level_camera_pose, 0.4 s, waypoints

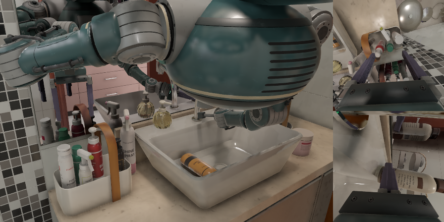R 238 425 1117, 15 20 97, 3 -98 20, 0. L -264 305 748, 0 100 0, -91 0 -42, 80. Camera 584, 0 37 93, 100 -1 0
R560606529515520597503402520000 L434576437500600500409500458080

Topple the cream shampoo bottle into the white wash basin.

R565606527519520596503402520000
